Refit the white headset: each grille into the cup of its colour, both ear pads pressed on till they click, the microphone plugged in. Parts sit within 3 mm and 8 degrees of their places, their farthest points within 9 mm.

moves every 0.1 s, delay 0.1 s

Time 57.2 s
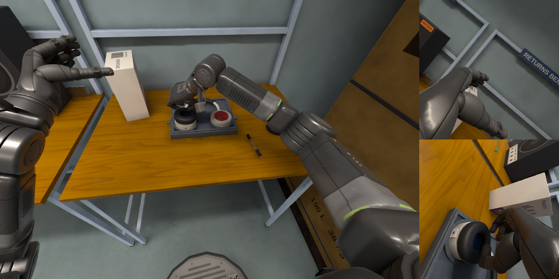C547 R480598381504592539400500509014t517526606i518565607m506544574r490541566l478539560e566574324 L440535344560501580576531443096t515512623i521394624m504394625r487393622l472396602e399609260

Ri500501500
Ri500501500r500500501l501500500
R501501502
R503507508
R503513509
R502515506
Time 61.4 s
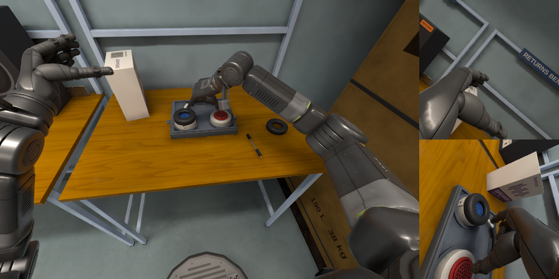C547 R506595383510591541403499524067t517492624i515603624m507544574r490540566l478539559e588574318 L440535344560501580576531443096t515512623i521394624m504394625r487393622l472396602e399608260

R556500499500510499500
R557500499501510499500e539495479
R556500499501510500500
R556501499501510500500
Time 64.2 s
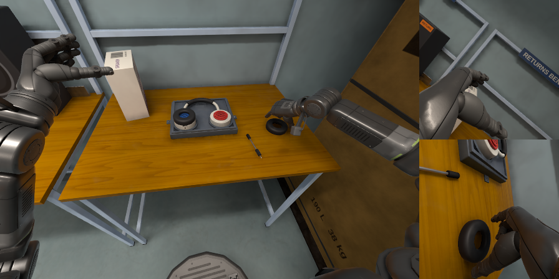C547 R578614383530589535425500566069t515490624i515604624m507544574r490540566l478539559e625571286 L440535344560501580576531443096t515512623i521394624m504394625r487393622l472396602e398609260

R500515499
R500511499
R499506499e500498501
R499503499
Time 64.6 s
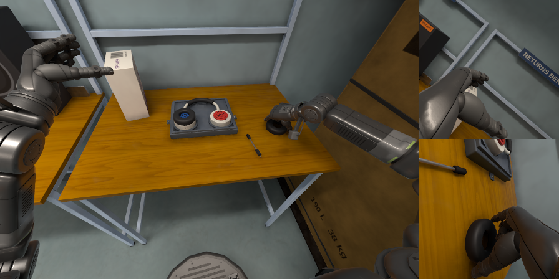C547 R578619383530589534425500566069t515490624i515604624m507544574r490540566l478539559e625573286 L440535344560501580576531443096t515512623i521394624m504394625r487393622l472396602e398609260

hold
R499499499
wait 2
Rt500509501i500495501
Rt500513501i500489501
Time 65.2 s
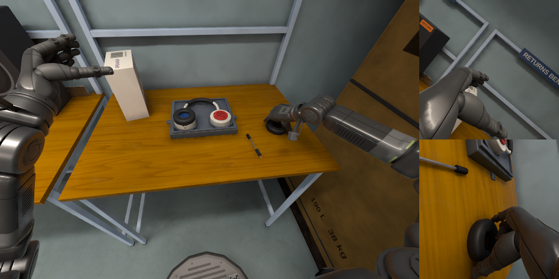C547 R578620383530589534425500566066t515492624i515602625m507544574r490540566l478539559e625572286 L440535344560501580576531443096t515512623i521394624m504394625r487393622l472396602e398608260

Rt500513497i500488500
Rt500507498
Rt500501502i500497502m500500498r500500498l501500499
Rt500500503m500500497r500500497l501501498
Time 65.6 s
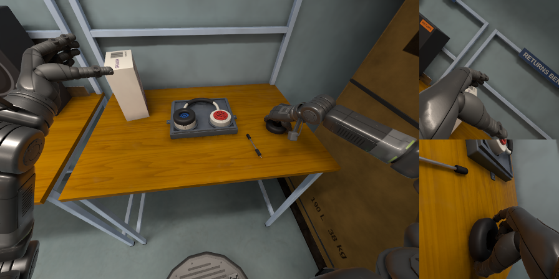C547 R578620383530589535425500566056t515499623i515597625m507544574r490540565l479539559e625572286 L440535344560501580576531443096t515512623i521394624m504394625r487393622l472396602e398608260

Rm500500497l501500497
Rt500508500i500493500m500500497r500500497l500500498
hold
Rm500500498r500501498l500501499
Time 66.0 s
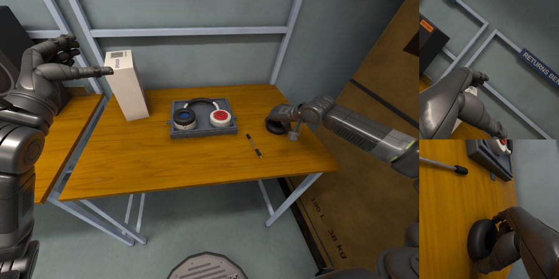C547 R578620383530589535425500566057t515498624i515596625m507544570r490540562l479539556e625572286 L440535344560501580576531443096t515512623i521394624m504394625r487393622l472396602e398608260

hold
R499497499
R498492499
R495484499
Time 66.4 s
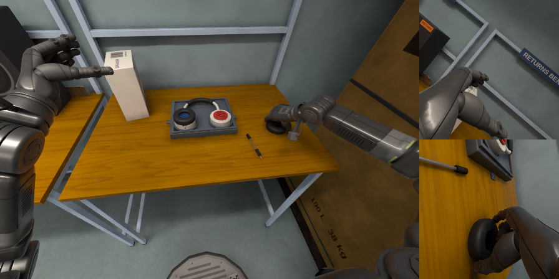C547 R578619383530589534425500566056t515499624i515596625m507544569r490541561l479540555e625572287 L440535344560501580576531443096t515512623i521394624m504394625r487393622l472396602e398608260

R492475499500499500500
R487468500500497500500
R478463500500496500500
R468461500500496500500
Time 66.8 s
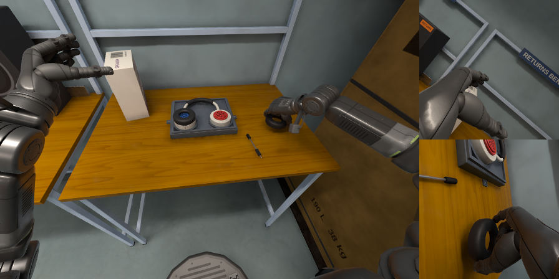C547 R573608383529589536423500564056t515499624i515596625m507544569r490541561l479540555e623570289 L440535344560501580576531443096t515512623i521394624m504394625r487393622l472396602e398608260

R458466500500496500500
R451474501500495500500
R445482501500495500500
R443489501500495499500
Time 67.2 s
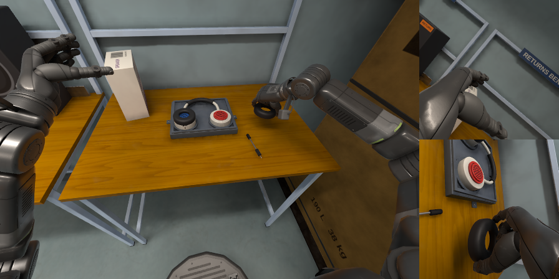C547 R555597384527589537419500559056t515499624i515596625m507544569r490541561l479540555e615572299 L440535344560501580576531443096t515512623i521394624m504394625r487393622l472396602e399608260

R442494501500495500500
R443498501501495500500
R444500501501495500500e466504524
R447501501501496500500e466502522
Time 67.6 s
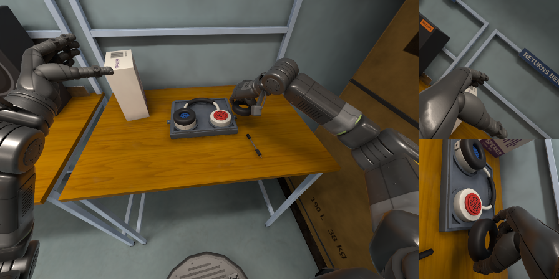C547 R533596385525589539415500553056t515499624i515596625m507544569r490541561l479540555e602575310 L440535344560501580576531443096t515512623i521394624m504394625r487393622l472396602e399608260

R454503500500496500500
R464506500500497500500
R477508500
R487510499500498501500
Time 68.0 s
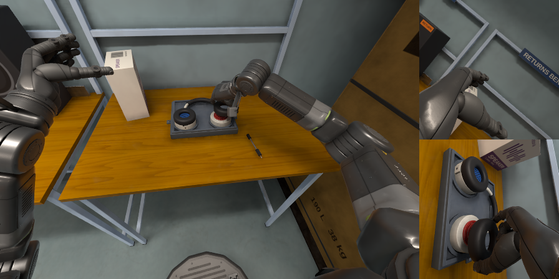C547 R519598386523589540413501550056t515499624i515596625m507544569r490541561l479540555e593575315 L440535344560501580576531443096t515512623i521394624m504394625r487393622l472396602e399608260

R495507499
hold
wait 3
R501499499
R502499499
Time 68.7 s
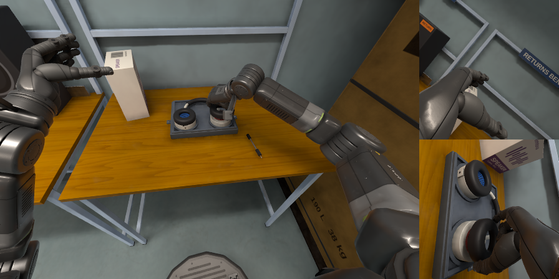C547 R516601386522589540412500548056t515499624i515596625m507544569r490541561l479540555e591577316 L440535344560501580576531443096t515512623i521394624m504394625r487393622l472396602e399608260

hold
hold
R500499499
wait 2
R500503499502500499500
R500506498
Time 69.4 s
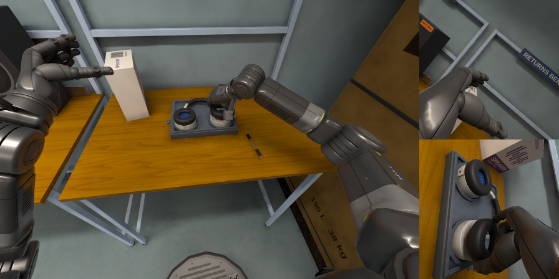C547 R517601386522589540412500548056t515499624i515596625m507544569r490541561l479540555e591577316 L440535344560501580576531443096t515512623i521394624m504394625r487393622l472396602e399608260

R500508498502500499500t499506501i501493501
R500506499
R500505499501500500500
R500503499
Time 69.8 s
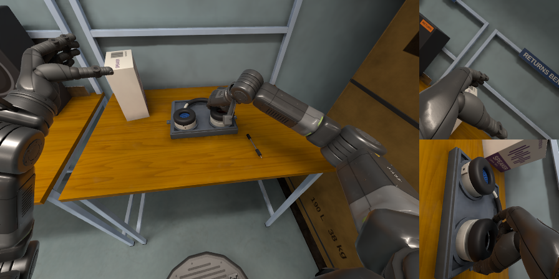C547 R517604386523588542413500548057t514498624i516596625m507544569r490541561l479540555e591579315 L440535344560501580576531443096t515512623i521394624m504394625r487393622l472396602e399608260

hold
hold
hold
Rt500503500i500497500
R500499499500499500500t500499500i500499500
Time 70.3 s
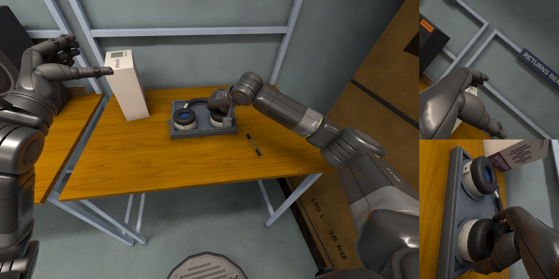C547 R517605386523588543412499548057t514498624i516596625m507544569r490541561l479540555e592579315 L440535344560501580576531443096t515512623i521394624m504394625r487393622l472396602e399608260

R500498499500498500500i500501500
R500497499t500499500i500502500
R500491499500500500500t500498500i500502500
R500484499500502500500t500497500i500503500
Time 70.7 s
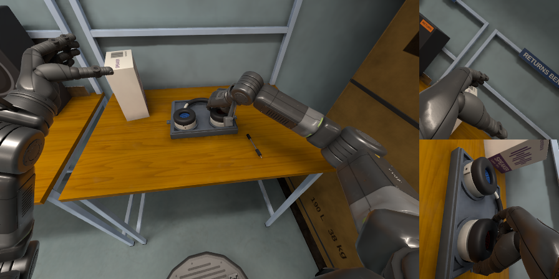C547 R517604386522588543412500547060t514496624i516598625m507544569r490541561l479540555e592579315 L440535344560501580576531443096t515512623i521394624m504394625r487393622l472396602e399608260

R500479499t500494500i500506500m500500502r500500502l500500501
R500480499i500504500m500500504l500500502
R500486499m500500504
Rt501500500m500500503r500500502l500500502
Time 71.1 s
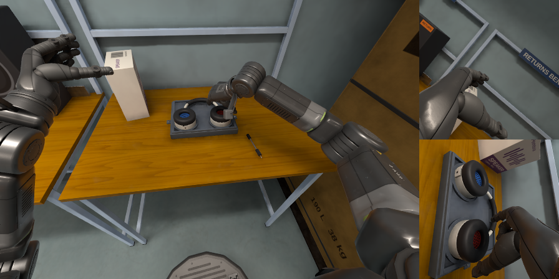C547 R517598386523587543412499548069t514490624i516604624m507544571r490541563l478540557e591576316 L440535344560501580576531443096t515512623i521394624m504394625r487393622l472396602e399608260

hold
Ri499500500m500500501r500500502
Rl500499501
Rt500508501i499495501r500499502l501499501
Rt500513501i500489501
Rt500513497i500487499
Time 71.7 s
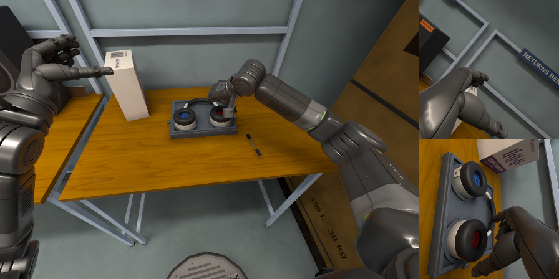C547 R517597386523588542412499548062t515495625i515600625m507544574r490540566l479539559e591576316 L440535344560501580576531443096t515512623i521394624m504394625r487393622l472396602e399608260

Rt500510492i500489494
Rt500510486i500490487
Rt501510485i501489484
Rt501511489i501490488
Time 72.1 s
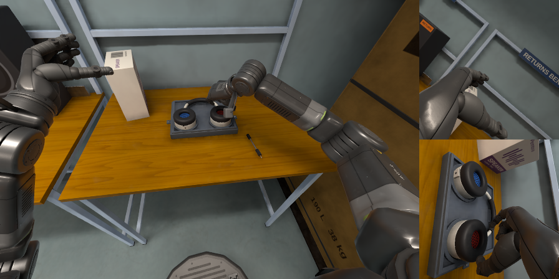C547 R517597386523588542412500548040t515509617i515584619m507544574r490540566l479539559e591576316 L440535344560501580576531443096t515512623i521394624m504394625r487393622l472396602e399608260

Rt501512495i501490495
Rt501510498i501491499
Rt500503500i500495500
Ri501496500
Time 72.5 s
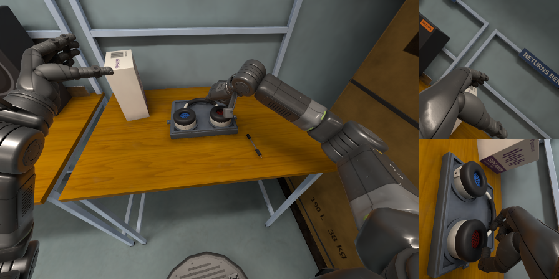C547 R517597386523588542412500548017t517524606i517570608m507544574r490540566l479539559e591576316 L440535344560501580576531443096t515512623i521394624m504394625r487393622l472396602e399608260

hold
Rt500501500i500498500
Rt501503500
Rt500503499i500496499r500500499
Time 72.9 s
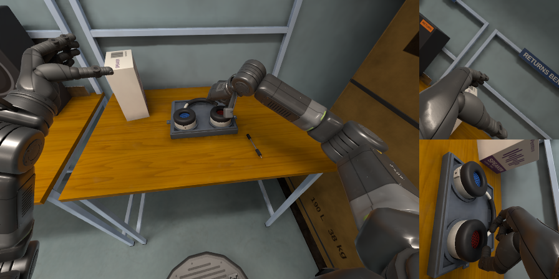C547 R517597386523588542412500548016t517525607i517567608m507544574r490540566l479539559e591576316 L440535344560501580576531443096t515512623i521394624m504394625r487393622l472396602e399608260

Rt500502500i500499500r499500500
Rt500502499i500498499
Rt501501500i500502500
R501502502
R504507507
R504513508
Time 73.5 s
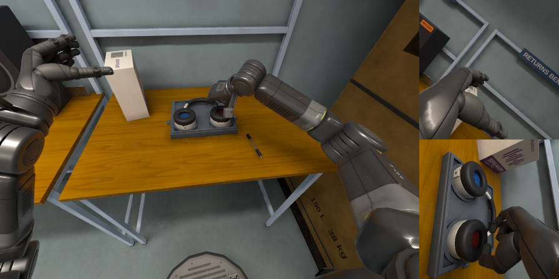C547 R517597386523588543412499548013t518527606i518566607m507544574r490540566l479539559e591576316 L440535344560501580576531443096t515512623i521394624m504394625r487393622l472396602e399608260

R503515505
R501516500
R500516499
R500516499
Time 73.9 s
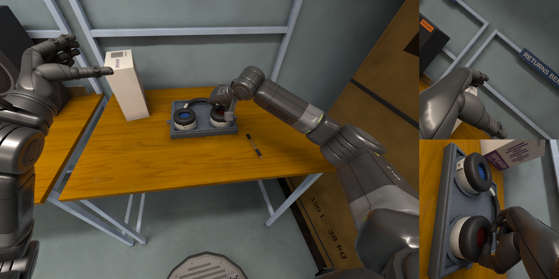C547 R518603388523588542412500548013t518527606i518567607m507544574r490540566l479539559e591578315 L440535344560501580576531443096t515512623i521394624m504394625r487393622l472396602e399608260

R500517498i500500501
R501521498t500500501
R501523499t500499501
R501525499i500500503
